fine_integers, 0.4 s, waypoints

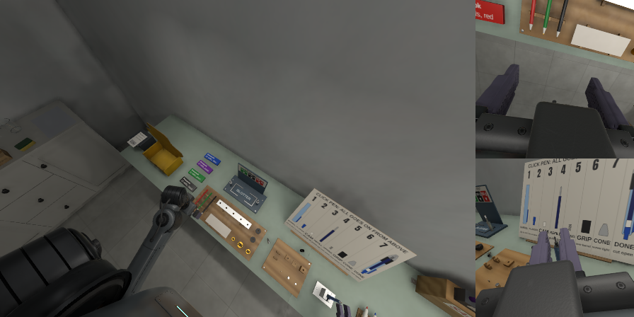R 279 -403 159, 90 44 1, 44 -90 3, 16. L 235 315 211, 0 0 -100, 0 -100 0, 94. Base. Camera 216 37 970, 42 28 -86, 55 -84 0
27878,-40302,15912,-19631,-4861,-19928,1605,23473,31468,21132,-31415,0,-9,9400,0,0,0

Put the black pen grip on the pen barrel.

25931,-38263,16560,-21733,-4457,-17620,3005,23426,31479,21117,-31416,1,0,9400,9,2,3
